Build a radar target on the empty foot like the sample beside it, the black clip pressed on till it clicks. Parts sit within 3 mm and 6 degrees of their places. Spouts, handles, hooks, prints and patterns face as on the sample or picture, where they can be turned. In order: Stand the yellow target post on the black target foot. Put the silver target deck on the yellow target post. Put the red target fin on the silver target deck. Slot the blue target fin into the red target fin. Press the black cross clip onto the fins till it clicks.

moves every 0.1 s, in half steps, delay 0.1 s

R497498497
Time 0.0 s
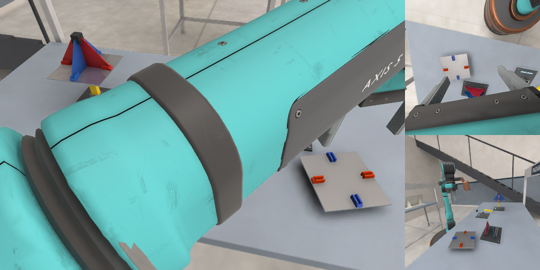C546 R562577319500600500402500479110

B503503500
B510512500
B520523500
R494496500 B529534500
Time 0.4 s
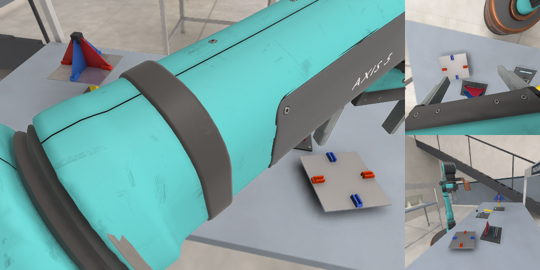C546 R557577322500600500402500479110

B535542500
B539548500
B540549500
B539546500
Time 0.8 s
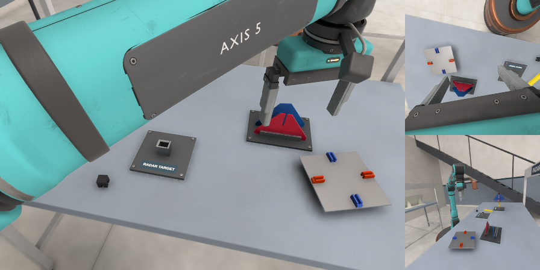C546 R536577333500600500402500479110

B534539500
B526531501
B517520501
hold
